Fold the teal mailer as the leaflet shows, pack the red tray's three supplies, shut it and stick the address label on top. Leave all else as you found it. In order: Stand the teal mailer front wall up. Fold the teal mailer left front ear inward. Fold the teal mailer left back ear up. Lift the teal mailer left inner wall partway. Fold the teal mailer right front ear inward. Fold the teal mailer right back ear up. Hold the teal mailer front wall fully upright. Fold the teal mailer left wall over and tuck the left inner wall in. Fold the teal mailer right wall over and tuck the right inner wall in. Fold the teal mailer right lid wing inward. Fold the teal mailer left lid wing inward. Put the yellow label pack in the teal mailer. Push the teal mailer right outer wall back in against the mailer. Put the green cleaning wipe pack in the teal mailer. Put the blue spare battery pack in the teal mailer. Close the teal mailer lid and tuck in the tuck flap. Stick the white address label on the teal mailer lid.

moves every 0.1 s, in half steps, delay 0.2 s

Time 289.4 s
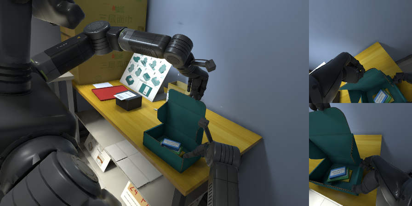C526 R548616393452572550575505566064t517508625i520587625m504586625r488587621l473590609e536610282 L546568415513598512430518431000t514456623i522449625m504450625r488452622l473451609e453527431

Rt486499498 L482548486511500491500e501504502
Rt485498498i501500500 L487554491507500493500
L494550499
L500538504498498501500
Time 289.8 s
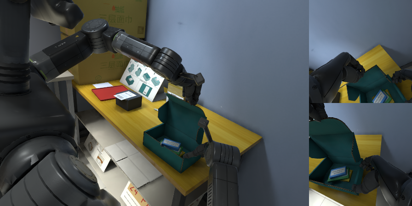C526 R548616393452572550575505566063t517508624i520586625m504586625r488587621l473590609e536610282 L542573411522595521432530433000t514457623i522449626m504450625r488453621l473451609e452526432

Rt484499498 L506534510496498505500
Ri501502500 L509532514494500506500
L511528514
Rt483500498 L511522514500500500500t502494498i499505498
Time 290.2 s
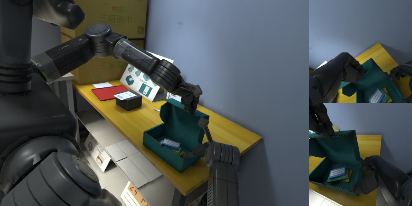C526 R548616393452572550576505565063t517507624i521585625m504586625r488587621l473590609e536610282 L542581411520596521432529432000t514457624i522449626m504451625r488453621l473451609e453529433

Ri501503500 L509516514504500495500t502493498
L505512508504500495500t502492497i499506498
Rt483500498 Lt502495498i499504498
Rt483500498
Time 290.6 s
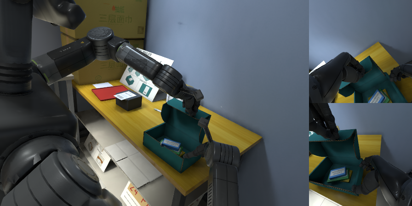C526 R548616393452572550576505565064t516507624i521586625m504586625r488587621l473590609e536610282 L545585413521595521432530433000t514457624i521450626m504451625r488453621l473451609e454532434

Rt482500498
hold
Ri500502500 L500500504i500501500m500501500r500499500
Ri499499500 L505492508t502501500i500495501m500493501r499492501l498493501
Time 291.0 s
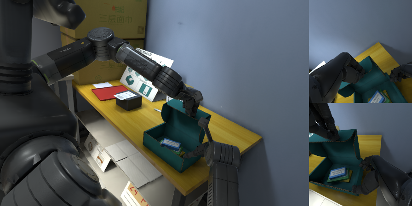C526 R548616393452572550576505565065t515507624i522588625m504586625r488587621l473590609e536610282 L545585414522595521432530433000t513458624i521451625m504452625r488453621l473451609e455532434

L510484512t502515501i501484502m499481503r499482502l497480502e500492496
L511480514498500501500t501524501i501476501m499471503r499472502l499473500e498490497
Ri500498500 L510480512496500505500t501523500i500477499m500480499r501481500e500492496
Rt483501498 L510482512493500507500t501517499m501489498
